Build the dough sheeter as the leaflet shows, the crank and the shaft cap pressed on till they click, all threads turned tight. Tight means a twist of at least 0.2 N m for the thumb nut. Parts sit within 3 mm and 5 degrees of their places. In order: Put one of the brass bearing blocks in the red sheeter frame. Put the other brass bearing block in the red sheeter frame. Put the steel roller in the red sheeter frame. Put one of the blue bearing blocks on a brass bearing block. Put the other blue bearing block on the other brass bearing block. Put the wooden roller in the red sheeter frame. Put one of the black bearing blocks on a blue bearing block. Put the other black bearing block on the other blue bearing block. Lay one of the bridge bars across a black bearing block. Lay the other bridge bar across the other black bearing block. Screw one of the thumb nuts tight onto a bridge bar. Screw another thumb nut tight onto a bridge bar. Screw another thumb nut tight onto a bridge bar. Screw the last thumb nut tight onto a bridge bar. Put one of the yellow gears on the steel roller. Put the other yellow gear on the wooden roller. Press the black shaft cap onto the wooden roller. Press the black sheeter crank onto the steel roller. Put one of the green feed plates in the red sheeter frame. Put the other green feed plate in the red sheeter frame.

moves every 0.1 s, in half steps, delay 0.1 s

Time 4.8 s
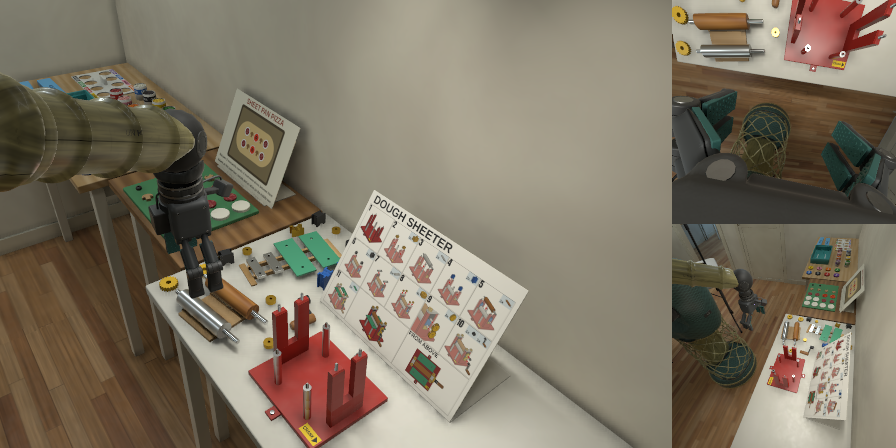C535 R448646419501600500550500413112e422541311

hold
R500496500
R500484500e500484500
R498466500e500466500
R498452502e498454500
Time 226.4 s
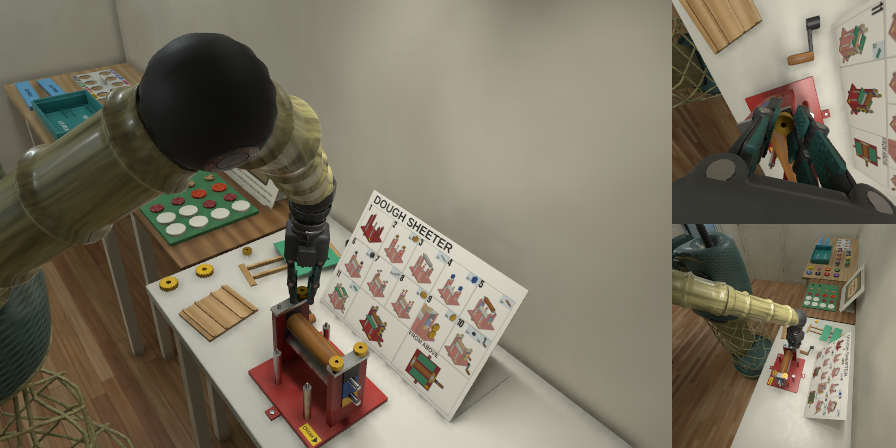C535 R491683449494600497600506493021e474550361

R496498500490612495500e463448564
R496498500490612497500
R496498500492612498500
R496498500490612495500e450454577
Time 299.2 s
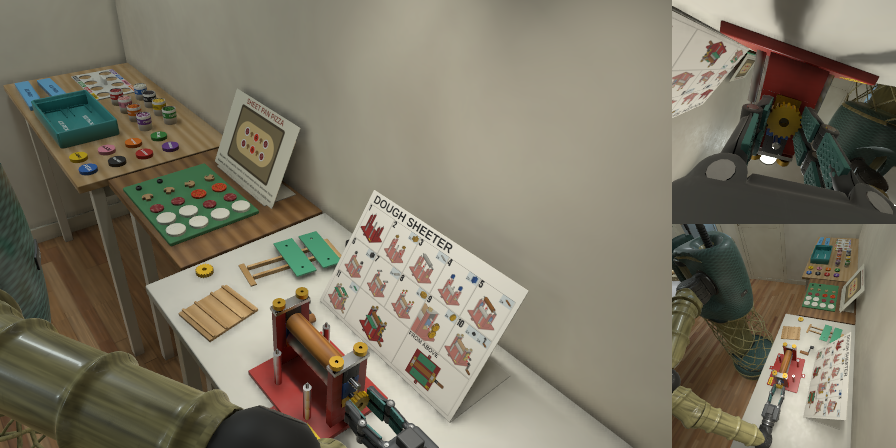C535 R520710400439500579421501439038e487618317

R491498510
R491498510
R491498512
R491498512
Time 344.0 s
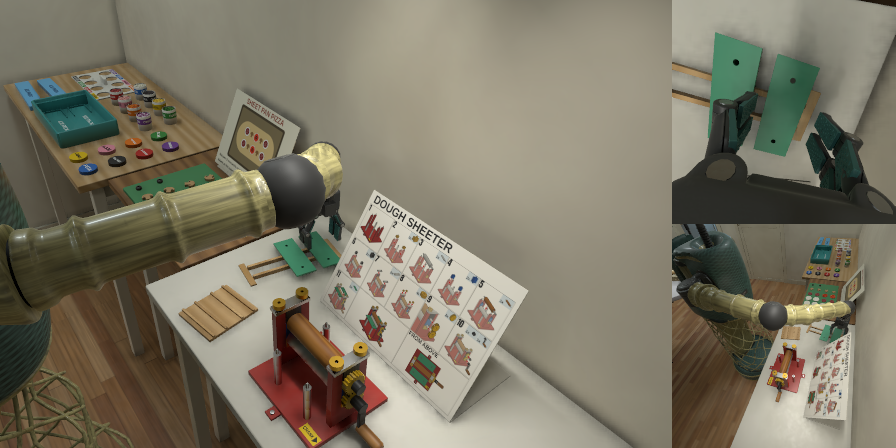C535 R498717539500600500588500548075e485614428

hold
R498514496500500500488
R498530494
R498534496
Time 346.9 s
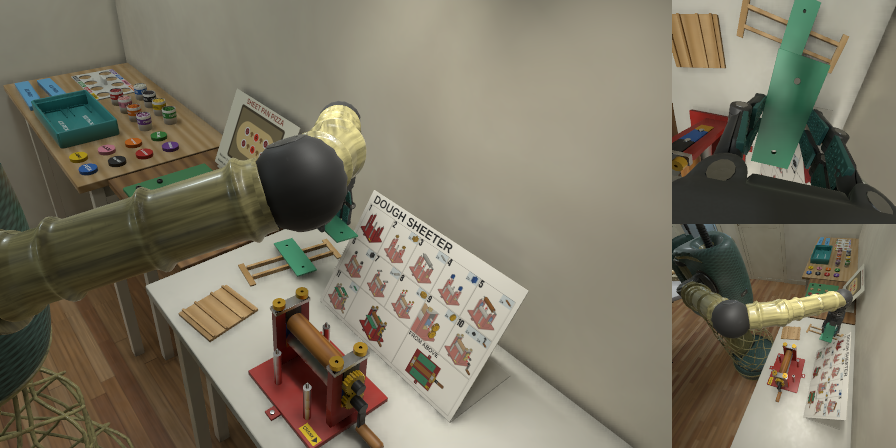C535 R504677501495600496585507553055e492587391

R518506393496494506500e509504408
R518514393496494506500e505506410
R520514391494494508500e501506412
R518512393494494508500e499510414
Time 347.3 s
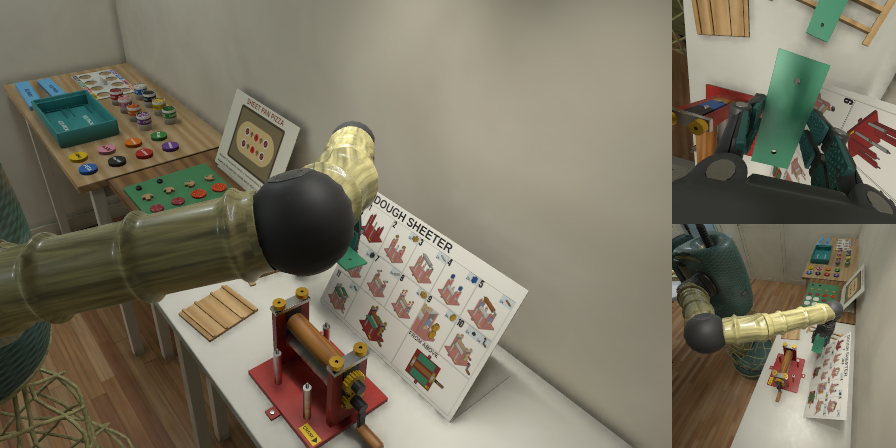C535 R508679478491599493582512556055e493588371

R518512393496494508500e496512416
R518514395496494506500e493512413
R516518395496494506500e490514417
R513528401496496504500e490518423
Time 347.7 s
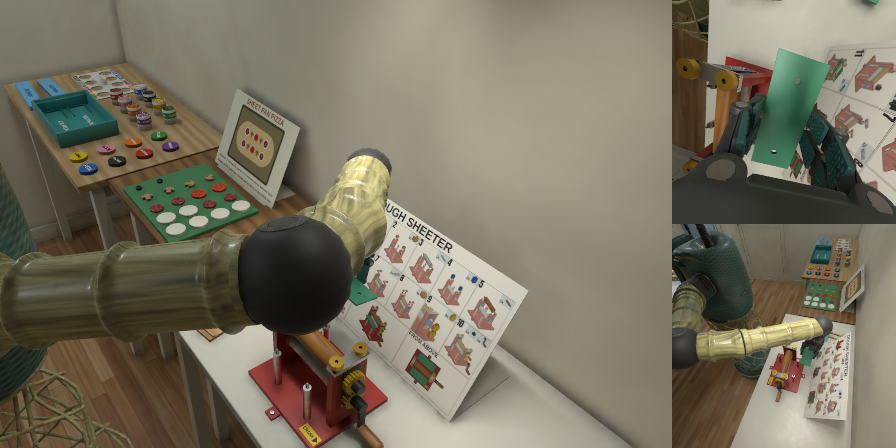C535 R512682455486598489579517559055e492590352

R509542412e490522431
R501554440e494524456
R494560468e501526480
R493548488
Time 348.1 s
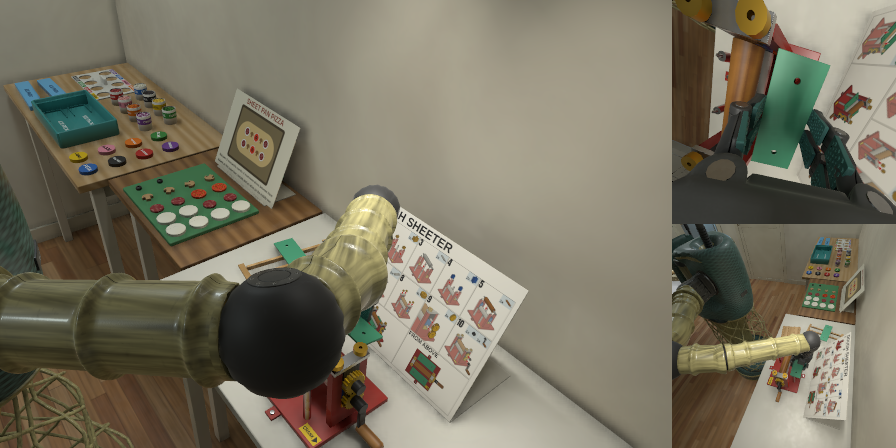C535 R513691439485598488578519560055e490595337

R494532496
R496514498500500500500
hold
hold
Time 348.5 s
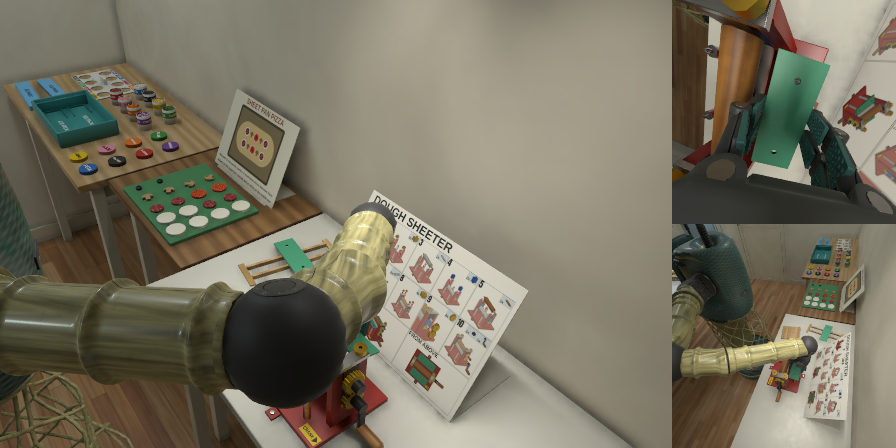C535 R512698437485598488577520560055e491597337

R500500502
hold
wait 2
R496502500
R494506500
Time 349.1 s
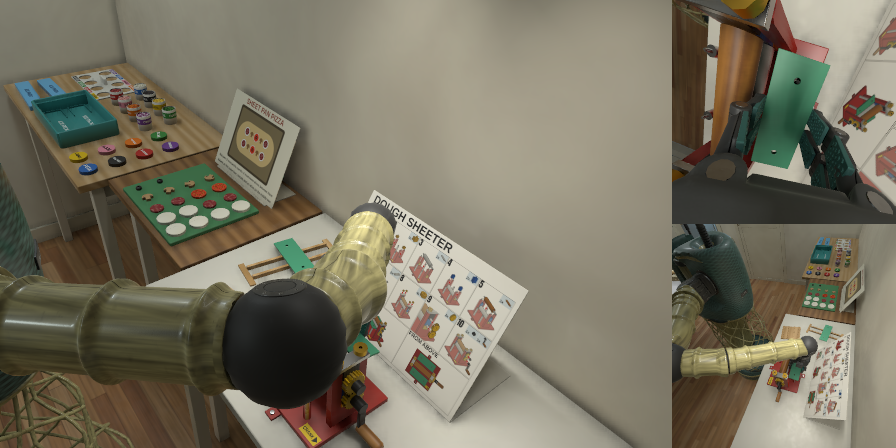C535 R512698438485598488578520560055e491598337

R494508498
R498510500
R498510500
R498510502
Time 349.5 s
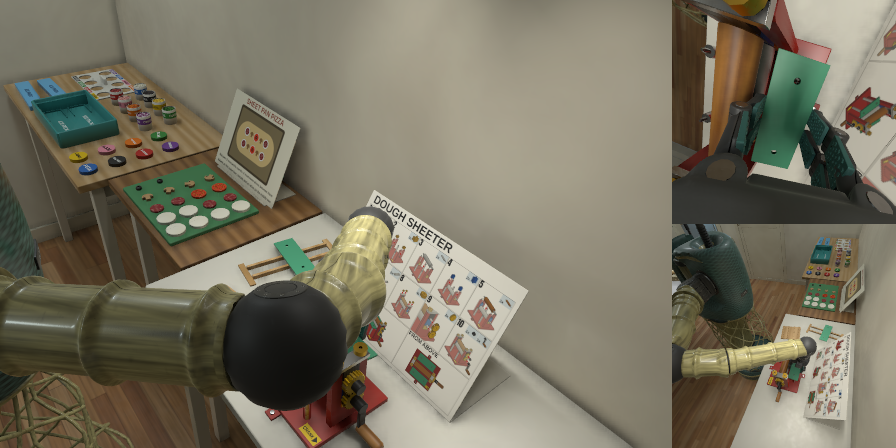C535 R512700437485598488578520560055e491598337

R500510502
R500510500
hold
R500504502
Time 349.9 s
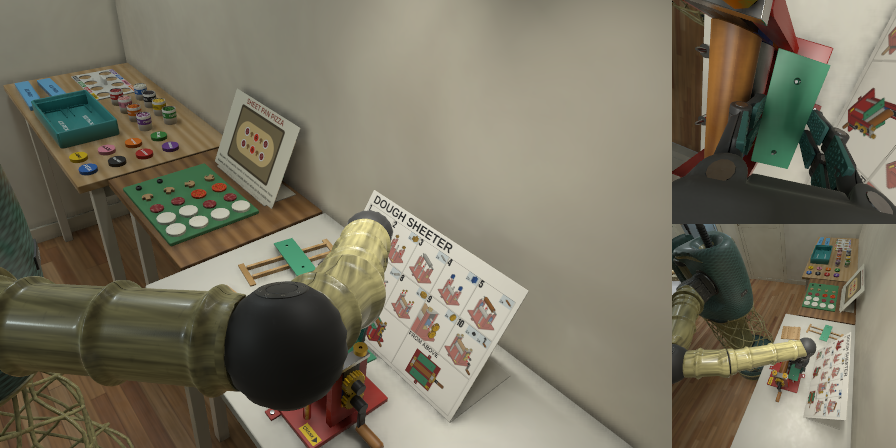C535 R511702437485598488578520560055e491599337

hold
hold
R500500502500500500500
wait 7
R500500500500500500510
R500500500500500500504
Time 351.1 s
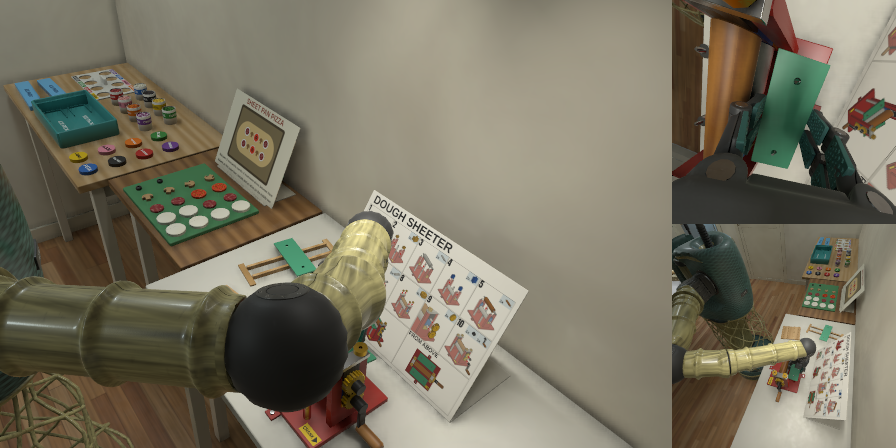C535 R511702437484598488578520560055e491599337

hold
hold
R500496502
R502486504
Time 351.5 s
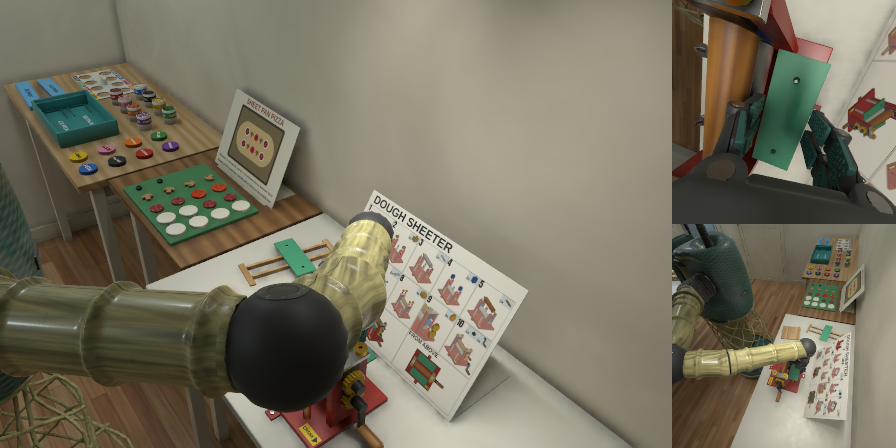C535 R511702437484598488578520560059e491599337

R506472508
R511450515
R513434525e497472516
R501442550e504478538
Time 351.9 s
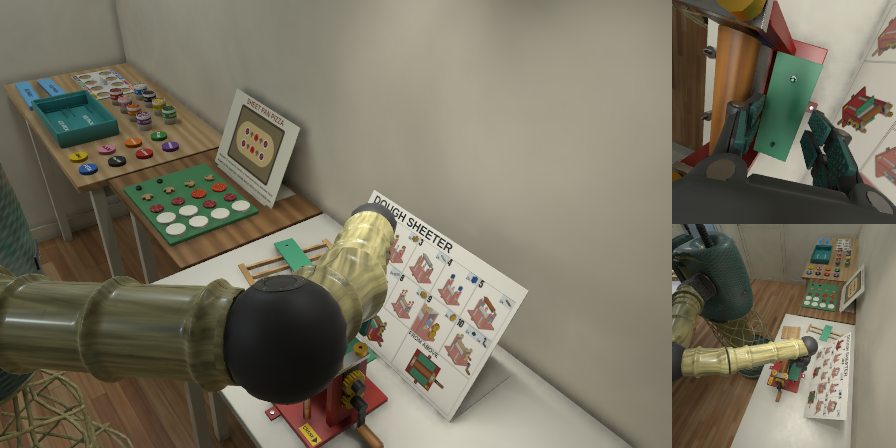C535 R513696439484598488578520560059e491596338

R486464573498500498503e511484561
R475486593500502496500e514490577
R467504600502504494505e512492581
R463516600504506494500e512502583
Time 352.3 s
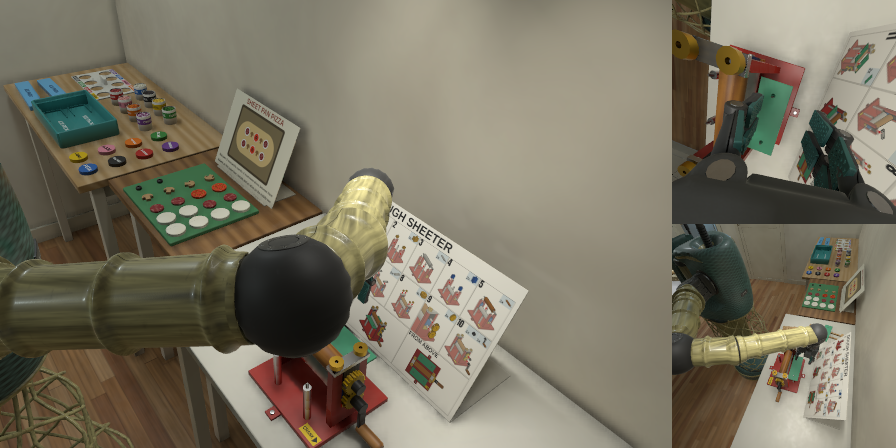C535 R511687453486598488578519559062e493592349

R461522600504506494500e510506585
R463526600506506494500e508508585
R463526600506506492505e504506584
R461524600506506492500e501508586
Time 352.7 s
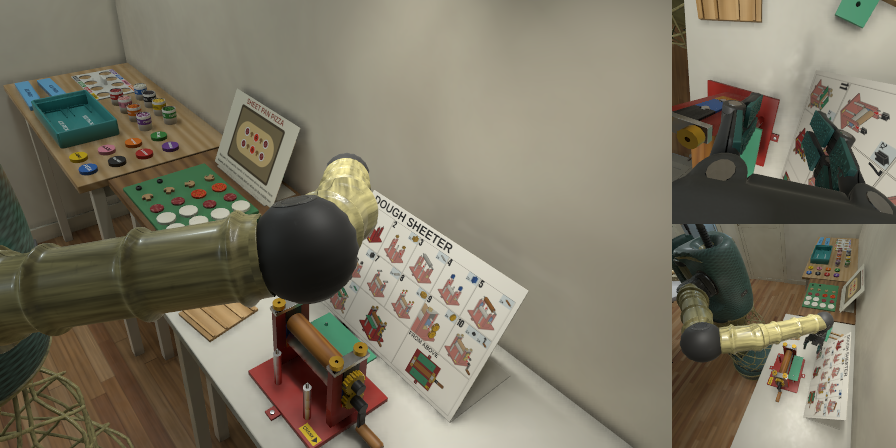C535 R503692474489599491581514556064e495593368

R459526598506506494500e499514588
R461526598506506494500e495514590
R463526598506506492505e491514590
R461526600506506492500e489518592
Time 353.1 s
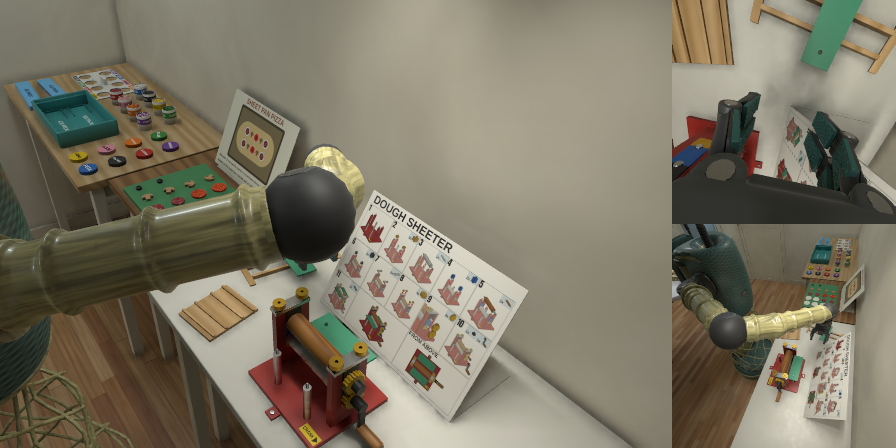C535 R495697496494600495584508553069e494595387

R461526600506506494500e485516591
R463532596504506494500e481520591
R465542590504504494500e479528589
R470550575e482536575
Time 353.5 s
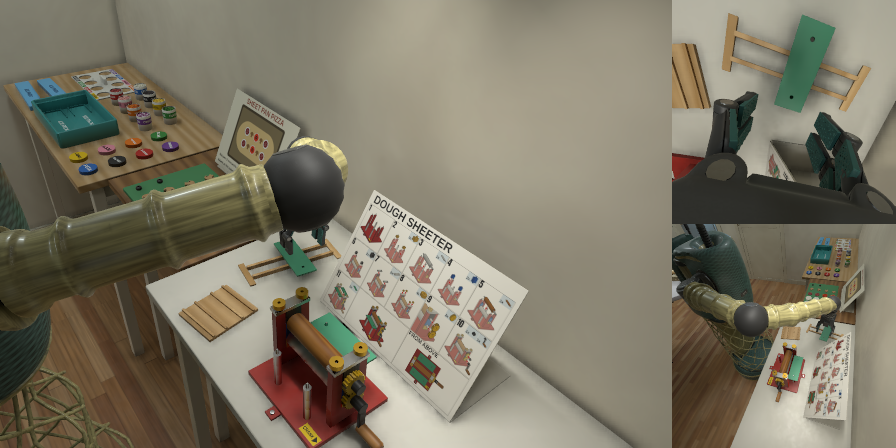C535 R486705519499600498587502549074e490600412

R479556555e487542557
R490550530
R497536510
R500516500
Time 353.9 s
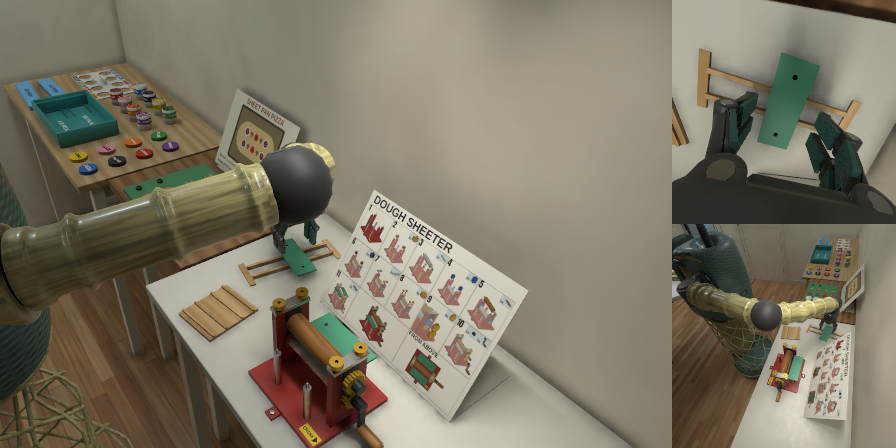C535 R482715529499600499587501549074e488607421

R498506498
hold
hold
hold
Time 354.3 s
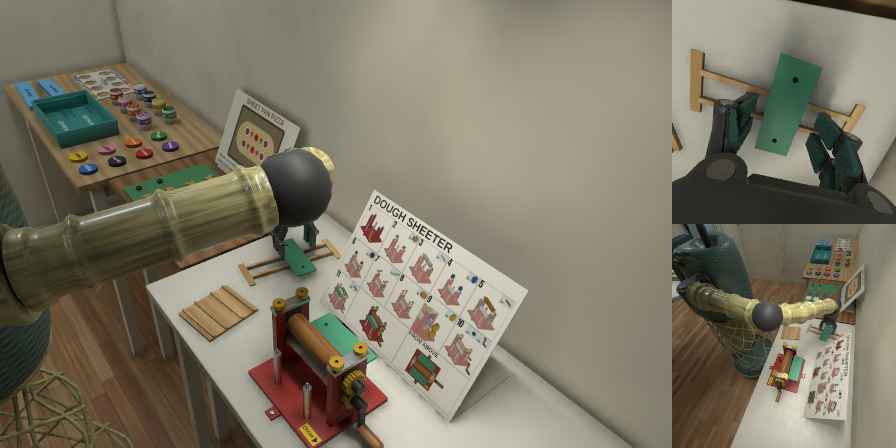C535 R482717529500600500587500549074e488608421

R500516500500502500488
R500530498502504500500
R500534500
R500526500e502520500
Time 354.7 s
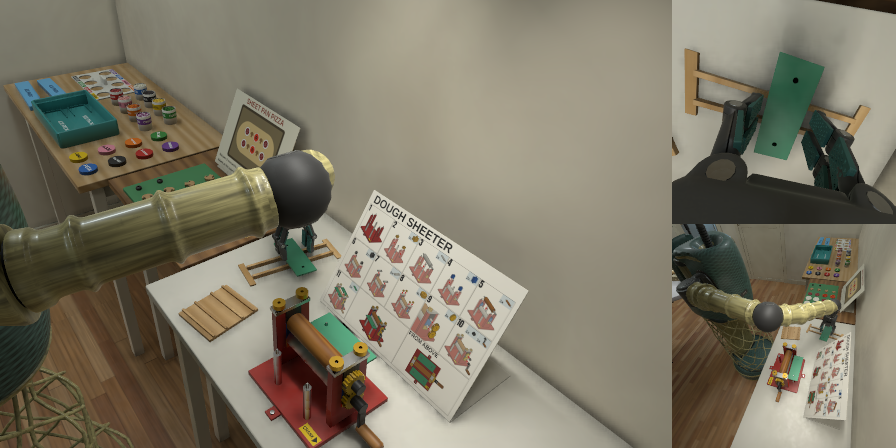C535 R482720529500600500588500548062e488609422

R498514500
hold
R500500500
R500500500500500500478
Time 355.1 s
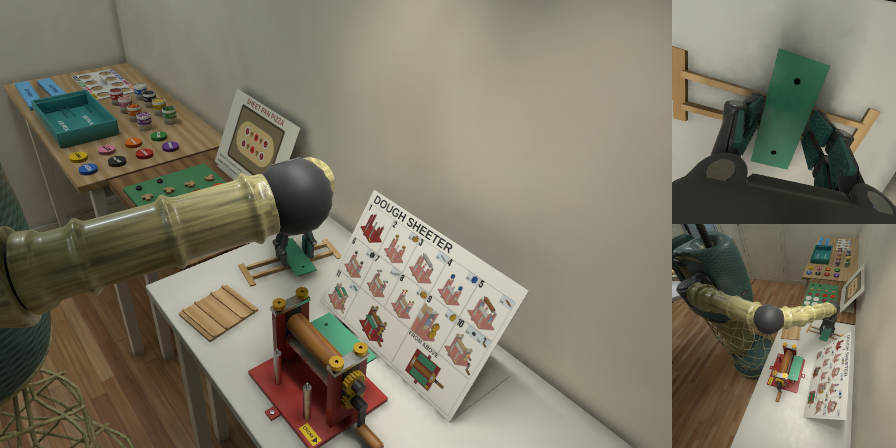C535 R482724529500600500588500548062e488612422

hold
hold
hold
hold
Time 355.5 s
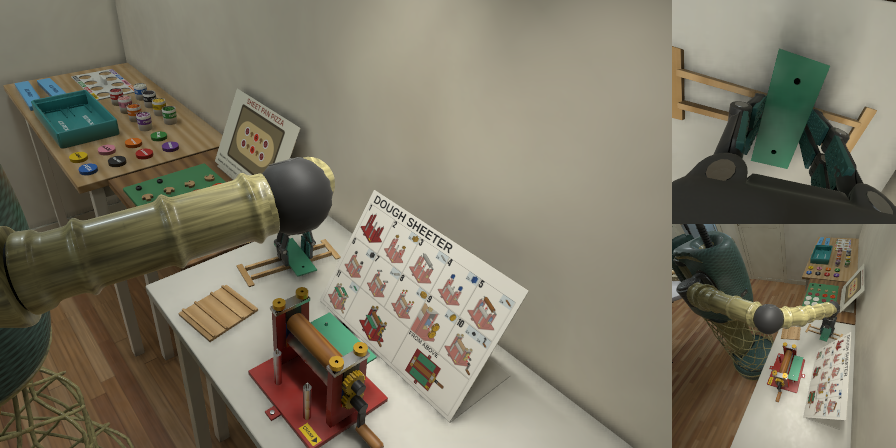C535 R482723529500600501588500548055e488612422

hold
R500486500
R500464498
R499430490e503458480
R497408478e506446464
R500400462e507434448
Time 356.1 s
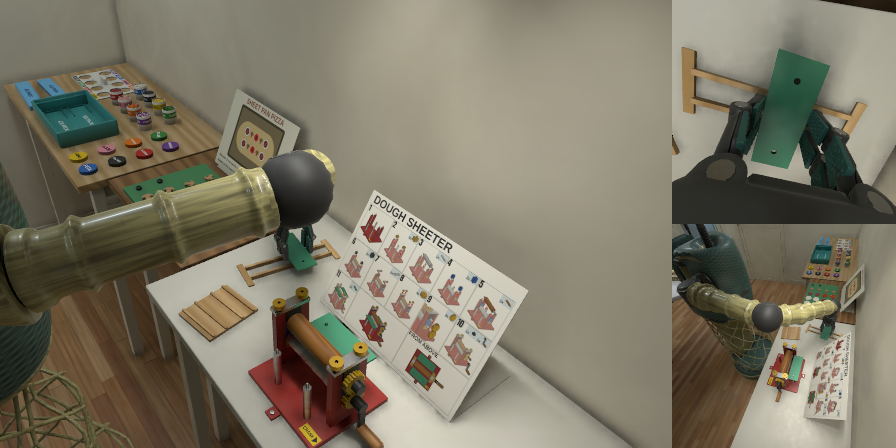C535 R482716528500600501588500548055e488607420

R499404448e507434438
R500412432500498498500e508436424
R500420420500496496500e507438414
R499432412502494496500e505444406
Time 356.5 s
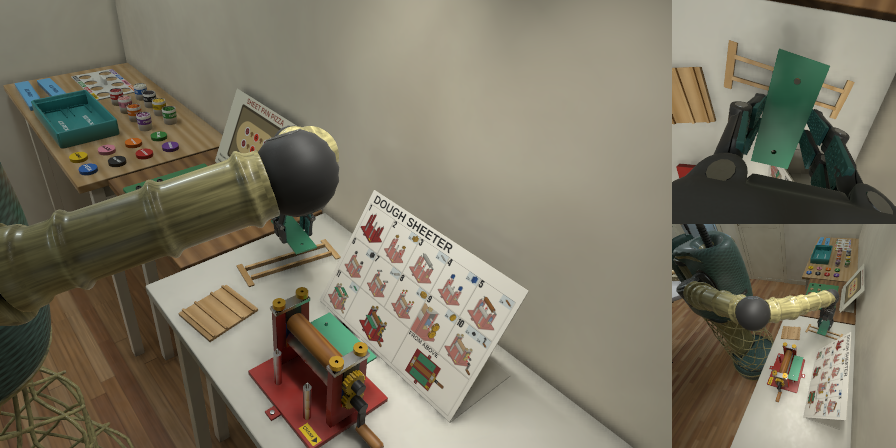C535 R482696518501600501588498548055e490592406

R499438406502494496500e503450398
R497448402502494496500e502458394
R497454398502494494500e498462390
R498460394502494494500e494470386
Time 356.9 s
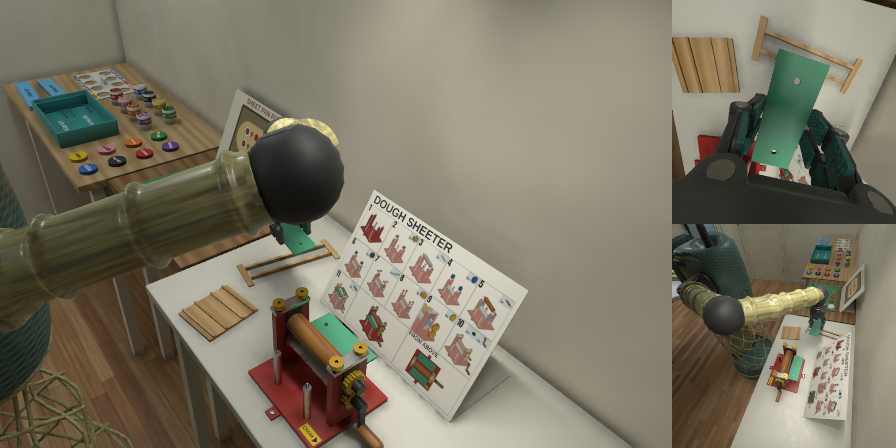C535 R481682498505600504586494552055e491581384

R498464394502494496500e488474385
R500468394502494494500e484478385
R498472394502494494500e482486383
R498476392502494494500e476492379
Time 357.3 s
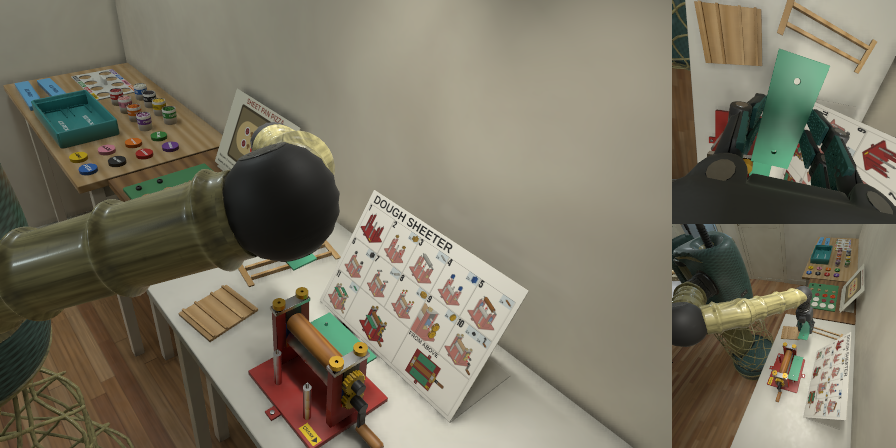C535 R481674476509599507583488555055e488575359

R498480390502494494500e470498378
R500482388502494494500e467508374
R500488388500496494500e465520374
R502498390500496496500
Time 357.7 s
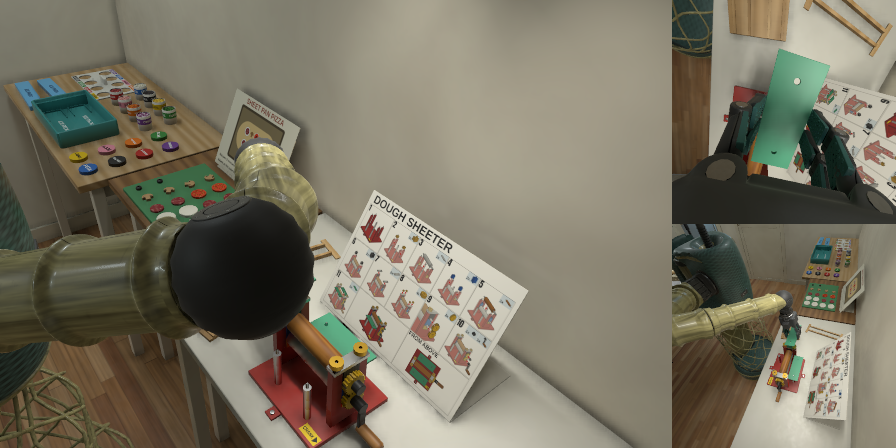C535 R480669449514598511579482559055e480577325

R504506392500496496500
R506522394e454546383
R507540400e458558394
R512566421e472560424
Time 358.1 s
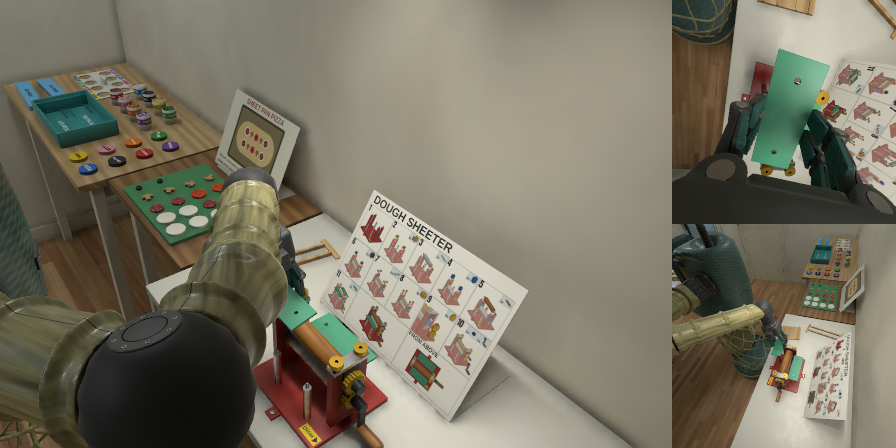C535 R481671429516598512577480560055e473583306

R515586447e488552455
R515592477e507540488
R514584499e519528511
R508560504
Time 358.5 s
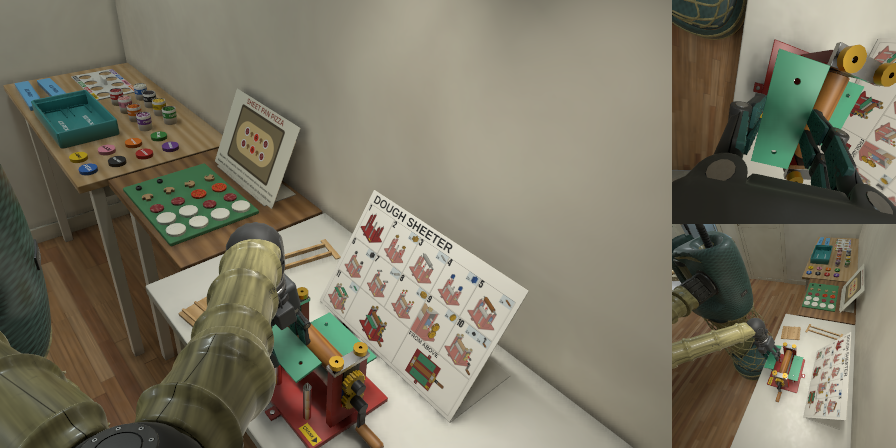C535 R484688416515598512577481560055e470594296

R504534504
R502516502
hold
hold
